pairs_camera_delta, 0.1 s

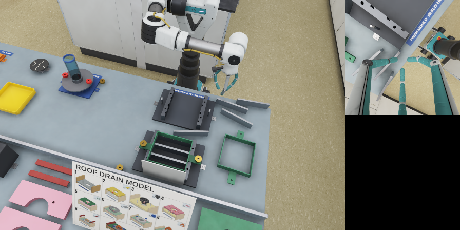R 257 -128 1223, -4 56 83, 19 -81 56, 33, tips 0 -23 200, 19 11 199, -20 12 200. Base. Camera 1861, 5 -56 -83

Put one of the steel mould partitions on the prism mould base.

position x=-1 y=-1 z=+0 rotation rx=-0.1 ry=+0.1 rz=+0.0 grip=+1 thumb thumb_x=+0 thumb_y=+0 thumb_z=+0 index index_x=+0 index_y=+0 index_z=+0 middle middle_x=+0 middle_y=+0 middle_z=+0 | base forward=-8 left=+57 turn_left=+0.0
